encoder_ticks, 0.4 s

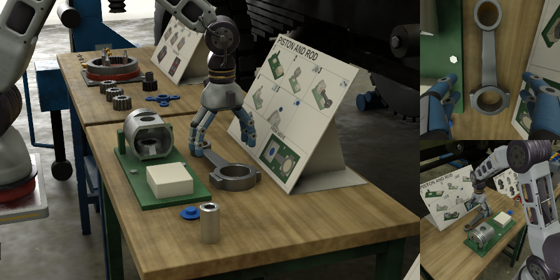R joints 15 25 107 0 48 -22, 796 -138 72, 0 0 -100, 99 12 0, 115, tips 19 -66 147, 18 66 147, -18 65 147, -18 -65 147. Torso joints 375. Camera 375 -1380 572, 28 89 -35, 95 -31 -2
2223,2328,3268,2049,2597,1794,115,19,-66,147,18,66,147,-18,65,147,-18,-65,147,375

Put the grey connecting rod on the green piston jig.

2227,2359,3289,2050,2544,1791,92,19,-53,147,18,52,147,-18,53,147,-18,-51,147,375
